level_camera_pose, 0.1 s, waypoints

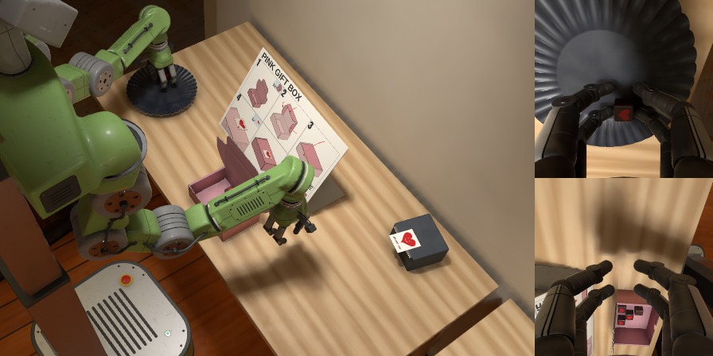R 121 1401 779, 0 100 0, -76 0 -65, 26, tips 18 -21 147, 18 21 147, -18 21 147, -18 -21 147. L -262 1521 1399, 0 100 0, -60 0 80, 22, tips 18 18 146, 18 -20 146, -18 -20 147, -18 20 147. Base. Camera 1547, 4 83 56, 100 -5 0
R530850445500600500424500435026t500500500i500500500m500500500r500500500 L434880600500600500440500580022t500500500i500500500m500500500r500500500 B500500500

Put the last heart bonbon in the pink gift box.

L434880600500600500440500580008t500496499i500507498m500508497r500492497
